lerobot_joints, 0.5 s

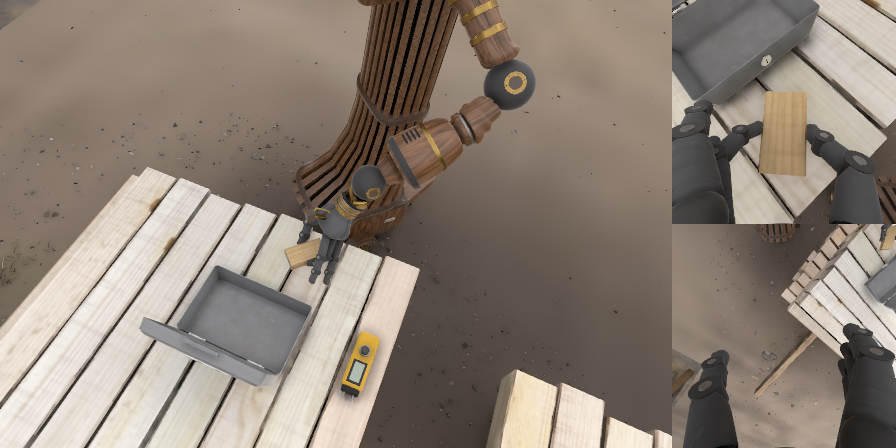R joints 111 -22 6 8 -115 -66, 666 22 1473, 0 0 -100, 0 100 0, 126, tips 0 -75 145, 23 74 147, 0 74 147, -23 74 147. L joints -31 55 93 39 -24 102, 421 560 878, 61 8 -79, 0 -100 -10, 43, tips 0 32 144, 23 -84 142, 0 -29 146, -23 -84 143. Torso joints 927. Camera 651 1061 1853, -28 -47 -84, -92 39 9
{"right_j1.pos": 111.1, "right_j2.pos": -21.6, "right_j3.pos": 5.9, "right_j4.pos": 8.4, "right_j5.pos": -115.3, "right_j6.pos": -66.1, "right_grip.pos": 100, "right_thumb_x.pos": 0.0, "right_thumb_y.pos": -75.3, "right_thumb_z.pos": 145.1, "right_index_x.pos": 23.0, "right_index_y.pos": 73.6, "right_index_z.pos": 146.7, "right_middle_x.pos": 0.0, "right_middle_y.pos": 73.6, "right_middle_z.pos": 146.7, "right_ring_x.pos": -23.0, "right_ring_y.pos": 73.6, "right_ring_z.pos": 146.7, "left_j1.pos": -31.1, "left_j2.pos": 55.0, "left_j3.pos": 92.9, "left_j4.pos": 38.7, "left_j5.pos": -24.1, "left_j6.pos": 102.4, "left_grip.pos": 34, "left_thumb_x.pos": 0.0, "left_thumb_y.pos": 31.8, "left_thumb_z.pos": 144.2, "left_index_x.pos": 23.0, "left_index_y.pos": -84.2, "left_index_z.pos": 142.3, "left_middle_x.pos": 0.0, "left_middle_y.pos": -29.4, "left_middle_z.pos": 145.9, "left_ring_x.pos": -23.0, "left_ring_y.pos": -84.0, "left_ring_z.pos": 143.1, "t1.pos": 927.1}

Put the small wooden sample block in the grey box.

{"right_j1.pos": 110.7, "right_j2.pos": -21.6, "right_j3.pos": 6.5, "right_j4.pos": 8.3, "right_j5.pos": -115.7, "right_j6.pos": -66.1, "right_grip.pos": 100, "right_thumb_x.pos": 0.0, "right_thumb_y.pos": -75.3, "right_thumb_z.pos": 145.1, "right_index_x.pos": 23.0, "right_index_y.pos": 73.6, "right_index_z.pos": 146.8, "right_middle_x.pos": 0.0, "right_middle_y.pos": 73.6, "right_middle_z.pos": 146.8, "right_ring_x.pos": -23.0, "right_ring_y.pos": 73.6, "right_ring_z.pos": 146.8, "left_j1.pos": -13.0, "left_j2.pos": 46.3, "left_j3.pos": 88.6, "left_j4.pos": 22.5, "left_j5.pos": -43.8, "left_j6.pos": 120.6, "left_grip.pos": 23, "left_thumb_x.pos": 0.0, "left_thumb_y.pos": 6.8, "left_thumb_z.pos": 136.2, "left_index_x.pos": 23.0, "left_index_y.pos": -77.7, "left_index_z.pos": 144.9, "left_middle_x.pos": 0.0, "left_middle_y.pos": 7.7, "left_middle_z.pos": 130.8, "left_ring_x.pos": -23.0, "left_ring_y.pos": -88.8, "left_ring_z.pos": 139.5, "t1.pos": 927.1}
